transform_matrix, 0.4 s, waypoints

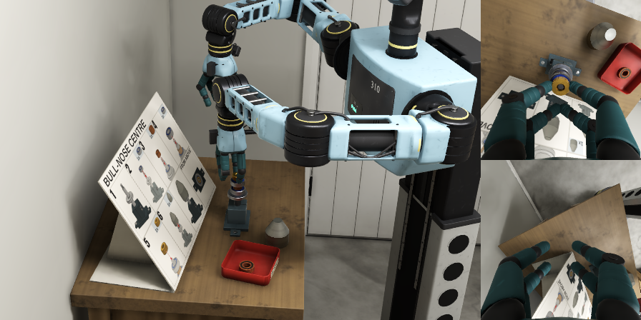R 341 -375 201, 0 0 -100, -66 75 0, 31, tips 18 -23 131, 19 24 131, -19 24 131, -19 -24 131. L 397 -120 137, 0 0 -100, 14 99 0, 19, tips 19 17 130, 19 -18 131, -19 -6 126, -19 5 126. Base. Camera 895 1344 1108, -29 -81 -52, -95 33 2
right matrix: -0.754 -0.657 -0.001 0.341 -0.657 0.754 0.001 -0.375 0.000 0.002 -1.000 0.201; gripper: 0.031; thumb: 0.018 -0.023 0.131; index: 0.019 0.024 0.131; middle: -0.019 0.024 0.131; ring: -0.019 -0.024 0.131
left matrix: -0.991 0.137 -0.001 0.397 0.137 0.991 0.003 -0.120 0.002 0.003 -1.000 0.137; gripper: 0.019; thumb: 0.019 0.017 0.130; index: 0.019 -0.018 0.131; middle: -0.019 -0.006 0.126; ring: -0.019 0.005 0.126
base: 0.000 0.000 0.000

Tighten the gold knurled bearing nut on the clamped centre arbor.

right thumb: 0.018 -0.024 0.131
left matrix: -0.544 0.839 0.000 0.389 0.839 0.544 0.005 -0.133 0.004 0.003 -1.000 0.137; gripper: 0.004; thumb: 0.019 -0.001 0.123; index: 0.019 0.008 0.119; middle: -0.019 0.005 0.120; ring: -0.019 -0.007 0.120
